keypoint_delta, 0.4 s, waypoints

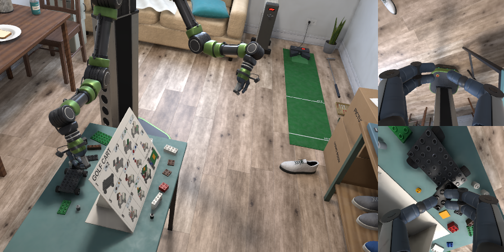R -352 1067 951, 1 100 -1, -75 1 66, 11, tips 0 -15 128, 12 13 130, -12 13 130. L 367 972 1450, 0 100 0, -58 0 -82, 20, tips 0 19 129, 12 -18 131, -12 -18 131. Base. Camera 1142, 7 64 76, 99 -10 0

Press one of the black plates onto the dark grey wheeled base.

R477524478488501503508501493t500504498i500496498m500496498 L500500500497500497503500504t500500500i500500500m500500500 B500500500
